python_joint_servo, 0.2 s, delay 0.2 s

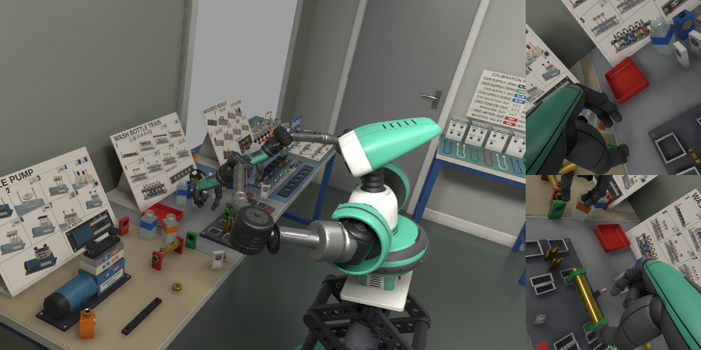R joints 116 55 -91 112 87 -61 21, 538 -107 155, 0 0 -100, 78 62 0, 28, tips 15 17 125, 15 76 126, 6 44 74, -10 41 66, -21 39 60. L joints 114 45 -91 107 67 -77 67, 582 115 141, -2 -3 -100, -100 -4 2, 31, tips 15 -24 124, 24 -69 125, 6 -70 125, -10 -40 66, -21 -39 60. Torso joints 160. Base. Camera -20 1264 882, 31 -85 -42, -90 -41 17
right.servo_j([2.030, 0.955, -1.587, 1.949, 1.523, -1.066, 0.374])
right.gripper.move(0.028)
right.move_thumb(0.015, 0.017, 0.125)
right.move_index(0.015, 0.076, 0.126)
right.move_middle(0.006, 0.044, 0.074)
right.move_ring(-0.010, 0.041, 0.066)
right.move_little(-0.021, 0.039, 0.060)
left.servo_j([1.988, 0.789, -1.582, 1.864, 1.166, -1.349, 1.170])
left.gripper.move(0.031)
left.move_thumb(0.015, -0.024, 0.124)
left.move_index(0.024, -0.069, 0.125)
left.move_middle(0.006, -0.070, 0.125)
left.move_ring(-0.010, -0.040, 0.066)
left.move_little(-0.021, -0.039, 0.060)
torso.move(0.160)
base.move(0.000, 0.000, 0.000)

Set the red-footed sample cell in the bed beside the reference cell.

right.servo_j([2.048, 0.683, -1.597, 1.938, 1.433, -1.071, 0.619])
right.move_thumb(0.015, 0.018, 0.125)
right.move_middle(0.006, 0.043, 0.075)
left.servo_j([1.988, 1.049, -1.586, 1.850, 1.221, -1.249, 0.885])
